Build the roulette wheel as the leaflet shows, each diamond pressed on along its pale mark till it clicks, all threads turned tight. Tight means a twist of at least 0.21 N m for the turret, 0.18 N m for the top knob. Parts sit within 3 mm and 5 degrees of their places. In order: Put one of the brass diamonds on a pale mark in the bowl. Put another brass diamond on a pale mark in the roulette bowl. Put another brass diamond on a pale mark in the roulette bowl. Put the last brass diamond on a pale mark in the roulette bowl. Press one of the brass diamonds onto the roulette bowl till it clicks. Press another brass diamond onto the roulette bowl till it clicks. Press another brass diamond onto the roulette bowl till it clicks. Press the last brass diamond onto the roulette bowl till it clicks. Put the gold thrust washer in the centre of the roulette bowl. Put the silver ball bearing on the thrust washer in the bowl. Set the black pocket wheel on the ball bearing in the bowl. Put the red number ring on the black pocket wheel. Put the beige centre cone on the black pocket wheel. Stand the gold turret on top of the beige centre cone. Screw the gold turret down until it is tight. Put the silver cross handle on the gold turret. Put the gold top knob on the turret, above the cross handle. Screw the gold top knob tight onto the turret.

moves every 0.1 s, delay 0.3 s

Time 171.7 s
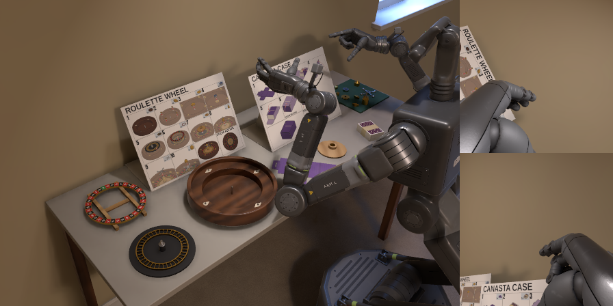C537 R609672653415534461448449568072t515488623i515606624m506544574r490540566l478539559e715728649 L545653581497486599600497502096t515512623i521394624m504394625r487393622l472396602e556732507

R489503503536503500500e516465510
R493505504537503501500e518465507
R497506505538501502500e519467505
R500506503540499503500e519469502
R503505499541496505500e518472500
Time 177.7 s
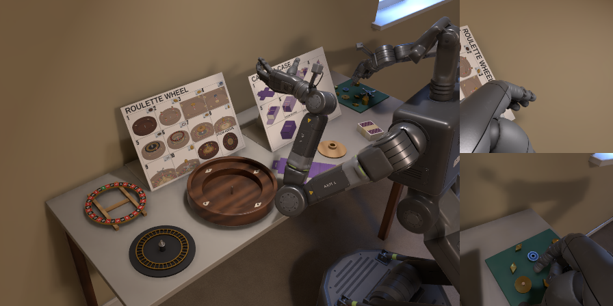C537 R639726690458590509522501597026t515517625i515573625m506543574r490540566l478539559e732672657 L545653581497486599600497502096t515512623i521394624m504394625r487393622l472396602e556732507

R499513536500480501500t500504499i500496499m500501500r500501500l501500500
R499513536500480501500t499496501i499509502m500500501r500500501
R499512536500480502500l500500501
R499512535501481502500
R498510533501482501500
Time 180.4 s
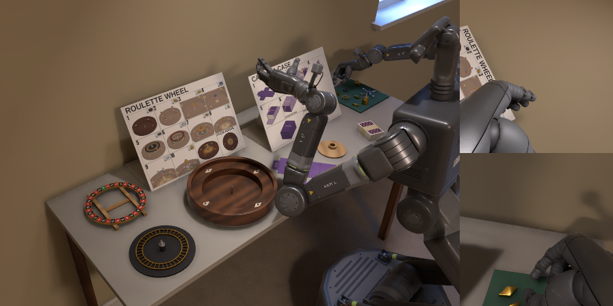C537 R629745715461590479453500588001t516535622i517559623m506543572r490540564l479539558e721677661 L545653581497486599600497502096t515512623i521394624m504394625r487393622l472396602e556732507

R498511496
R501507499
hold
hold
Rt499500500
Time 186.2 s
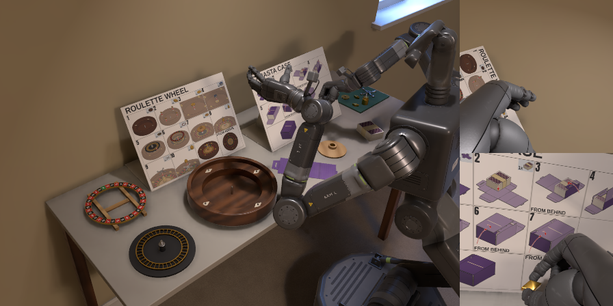C537 R591722624460590482459500591003t516533625i516558626m507544566r490542559l479541553e681665657 L535653562488486598599497511096t515512623i521394624m504394625r487393622l472396602e552732488

B496563575
B496560572
B496554565
R502499501 B497545555
B499535543
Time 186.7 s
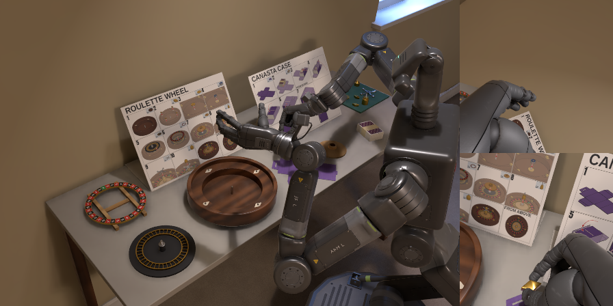C537 R552722574466590472436500577003t516533625i516558626m507544566r490542559l479541553e630665631 L513653499463486592593497537096t515512623i521394624m504394625r487393622l472396602e549732434

B500523528
B500511513
hold
hold
hold
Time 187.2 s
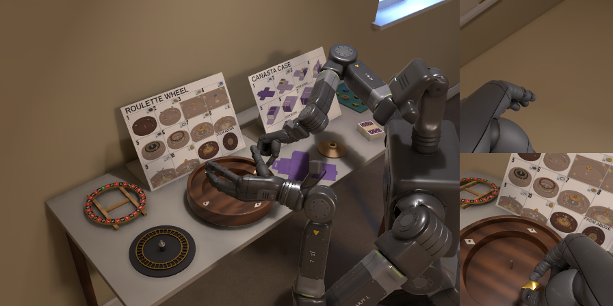C537 R533722534472590467423500564003t516533625i516558626m507544566r490542559l479541553e600665605 L509653453447486584585497553096t515512623i521394624m504394625r487393622l472396602e556732397

hold
hold
hold
hold
hold
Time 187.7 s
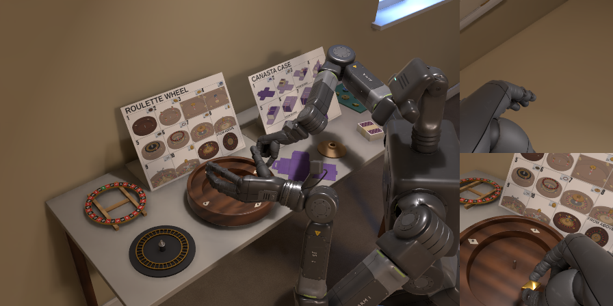C537 R533722535472590466423500564003t516533625i516558626m507544566r490542559l479541553e599665604 L509653454447486583584497554096t515512623i521394624m504394625r487393622l472396602e557732396

hold
hold
R494502496500503500500
R486505492500507500500
R475509486500512500500
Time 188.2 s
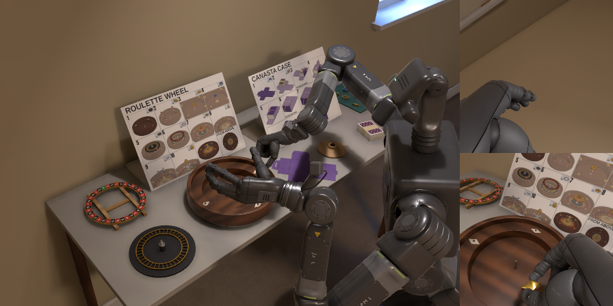C537 R533722534472590466423500564003t516533625i516558626m507544566r490542559l479541553e599665604 L509653453446486583584497554096t515512623i521394624m504394625r487393622l472396602e557732396

R468510483500516500500
R463513481500518500500
R462514481500519501500
R462514480500520501500
R462513480500520501500t501507498i501494498m500500501l500500501
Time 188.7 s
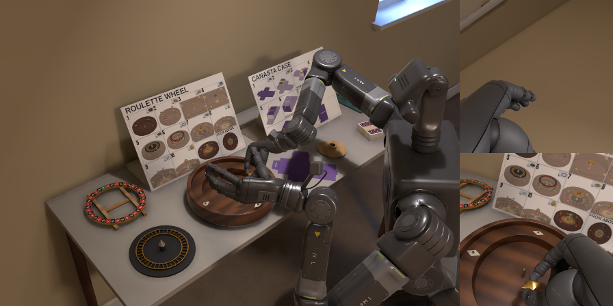C537 R522726529467590471435500576003t516533625i516558626m507544566r490542559l479541553e587666596 L509653453446486583584497554096t515512623i521394624m504394625r487393622l472396602e556732396

R464512481500518500500t501506498i501495498
R468512483500516500500i501494498
R476509488501512501500
R484506492500509501500t500505499
R492502497
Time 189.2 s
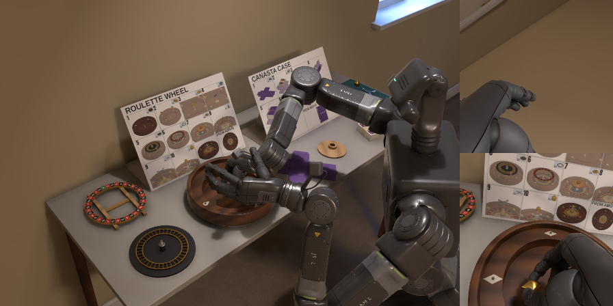C537 R503733520460590483462500593003t517533624i516558626m507544567r490542559l478541554e567671575 L509653453446486583584497554096t515512623i521394624m504394625r487393622l472396602e556732396

R497500499500502500500
hold
hold
hold
hold
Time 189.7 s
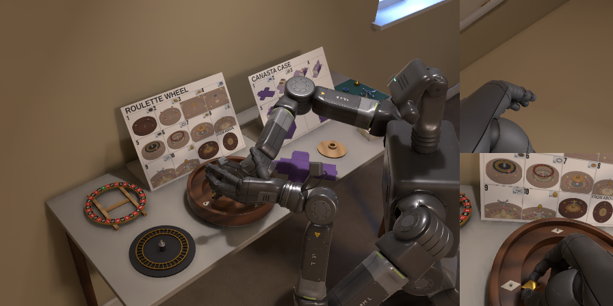C537 R497736517458590488472500596003t517533625i516558625m507544567r490542559l478541554e562674564 L509653453446486583584497554096t515512623i521394624m504394625r487393622l472396602e556732396

hold
hold
R501498501
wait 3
R492503499500503500500
R483508496500506500500
R480512495500507500500
R485511496500505501500
R493511498500503501500
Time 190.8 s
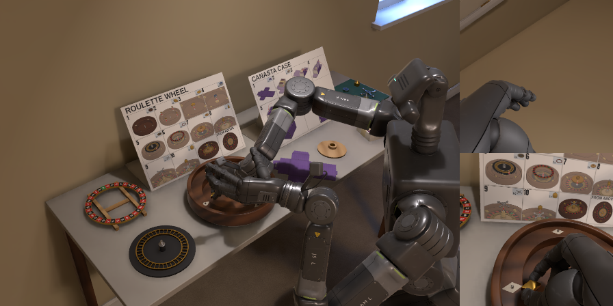C537 R495736517457590489475500597003t517533625i516558625m507544567r490542559l478541554e561674563 L509653453446486583584497554096t515512623i521394624m504394625r487393622l472396602e556732396

R498509500
R501506501
hold
hold
hold
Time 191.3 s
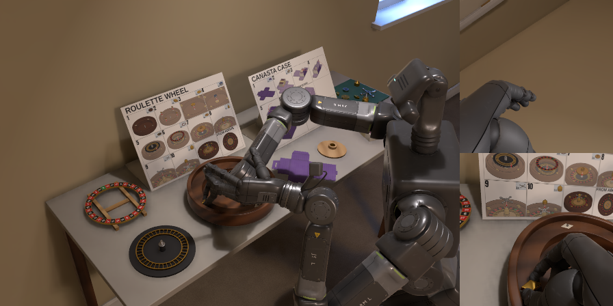C537 R489742515456590492481499598003t517533625i516558625m507544567r490542559l478541554e559679556 L509653453446486583584497554096t515512623i521394624m504394625r487393622l472396602e556732396

Rt499503499i500498499
Rt499500500i500499500
R501499500t500499500i500501500
Rt500498500i500501500
Rt500497500i500502500
Rt500496500i500503500
Rt500495500i499504500
hold
Rt500495501i499503500
Rt501495501
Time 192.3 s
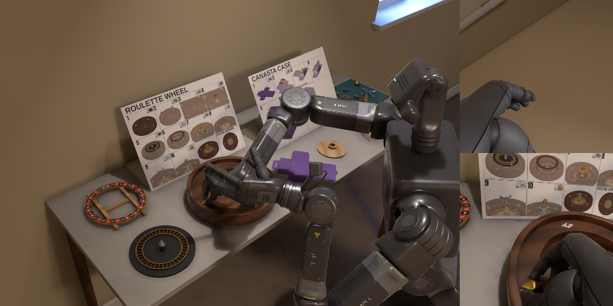C537 R489742515456590492481499598006t517531624i516561625m507544567r490542559l478541554e559680556 L509653453446486583584497554096t515512623i521394624m504394625r487393622l472396602e556732396

Rt501495501
R501498500t501495501i500501500
R501494500t501494501
R501488500i500499500
R506483501t502495501
R514483502
R519487504
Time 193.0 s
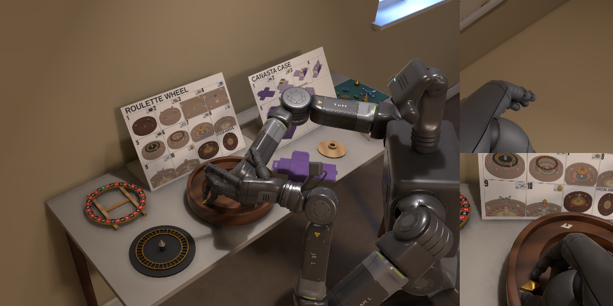C537 R489741516457590492481499598011t516528625i515564625m507544567r490542559l478541554e559679556 L509653453446486583584497554096t515512623i521394624m504394625r487393622l472396602e556732396

R519492505t499503500i500501500m500500502r500500502l500500502
R513496504t498505499m500501503
R507497502t498505499m500501504l500500503
Rr500500502
Rm499500502
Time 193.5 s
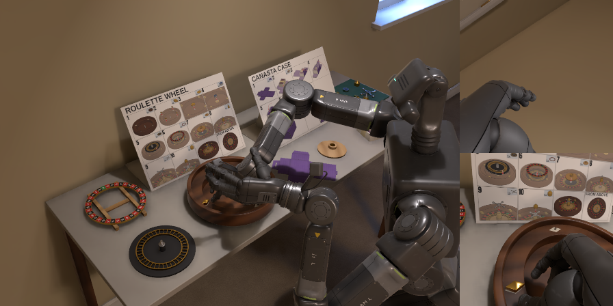C537 R496736516456590492481499598013t517525625i515564625m507544568r490542560l478541555e560675560 L509653453446486583584497554096t515512623i521394624m504394625r487393622l472396602e557732396

Rt499501500m499500502r500500502l500500501
R502498502t499497500i500503500r500500502
R507493508500501500500i500504500m500500502r500500502
R515487516500502499500t500497500r500500502l501499501
R524482528500503499500m500499501
R531482537500504499500t500499500m500499501r500499501
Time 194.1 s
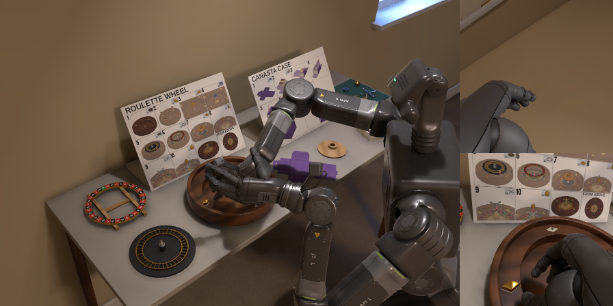C537 R497735517456590492481499598012t515528624i515566625m506544573r490542563l478541558e561675561 L509653453446486583584497554096t515512623i521394624m504394625r487393622l472396602e556732396

R536486545500504499500r500499501l500499501
R537492547500504499500e529490544
R537496549500504499500
R537498549500504499500
R538499549500504498500
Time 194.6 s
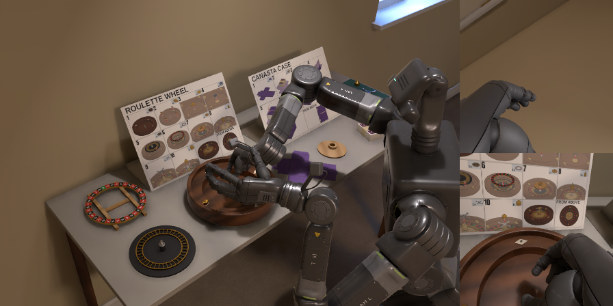C537 R510728533457590494486500599015t515526624i515568625m506543574r490541566l478539559e568670575 L509653453447486583584497554096t515512623i521394624m504394625r487393622l472396602e556732396

R537499548500504498500
R537499548500504499500
R537499549500504499500
R538499548500504498500
R537498549500504498500e558504528
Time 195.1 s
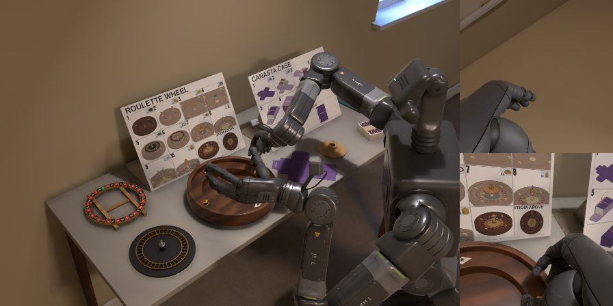C537 R527728557459591497492500600015t515525624i515568625m506543574r490540566l478539560e586668596 L509653453447486583584497554096t515512623i521394624m504394625r487393622l472396602e556732396

R537499548501504499500
R537499548501504499500
R538500548500504499500
R537498548500504499500
R537498547501504499500
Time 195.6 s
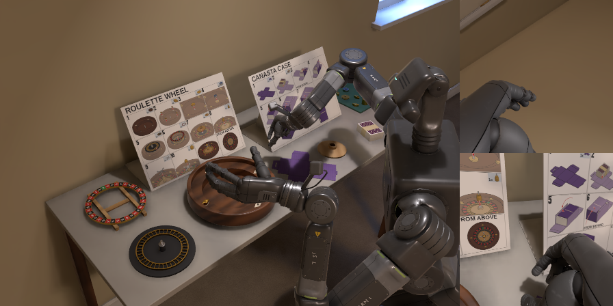C537 R545728581460592499499500600015t515525624i515568625m506543574r490540566l478539560e613671611 L509653453447486583584497554096t515512623i521394624m504394625r487393622l472396602e557732396

R537498547501504499500
R539499546500504499500
R540499545500504499500e561526486
R542499545500504499500e558528481
R541498544500504499500e553526479
